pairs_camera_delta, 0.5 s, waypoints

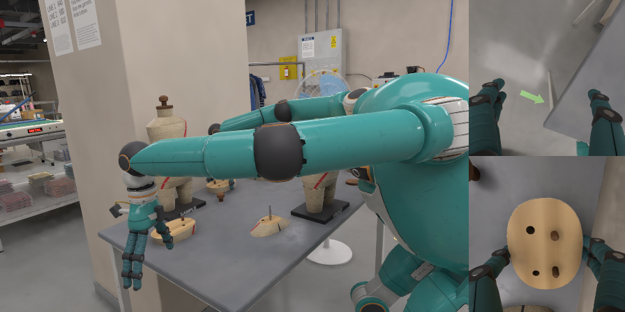R -59 124 1385, 7 97 24, -78 -10 62, 101, tips 0 -60 146, 12 58 147, -12 58 147. L -181 232 690, 7 97 25, 31 -25 91, 126, tips 0 75 146, 12 -74 146, -12 -74 147. Base. Camera 1195, -7 -97 -24

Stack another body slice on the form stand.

R: position x=+40 y=-66 z=-89 rotation rx=-2.3 ry=-33.6 rz=-8.1 grip=-15 thumb thumb_x=+0 thumb_y=+19 thumb_z=+1 index index_x=+0 index_y=-16 index_z=+1 middle middle_x=+0 middle_y=-15 middle_z=+1 | L: position x=+0 y=+0 z=+0 thumb thumb_x=+0 thumb_y=+0 thumb_z=+0 index index_x=+0 index_y=+0 index_z=+0 middle middle_x=+0 middle_y=+1 middle_z=+0 | base forward=+0 left=+0 turn_left=+0.0
